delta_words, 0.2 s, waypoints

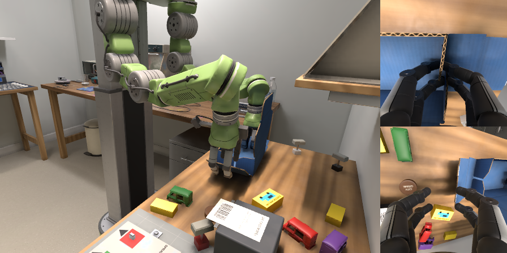R 109 301 537, 13 95 28, 41 -31 86, 46, tips 19 -31 147, 18 31 146, -18 30 146, -18 -31 147. L 272 396 870, 1 100 -1, 48 0 88, 0, tips 18 1 141, 18 -12 145, -18 -2 143, -18 12 146. Base. Camera 1199, 1 34 94, 100 -3 0

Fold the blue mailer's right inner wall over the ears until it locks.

R right 1 down 1 tipaway 0 close 1t500500500i500500500m500500500r500500500 L down 3 tipaway 0t500489494i500514495m500512494r500485494 B500500500
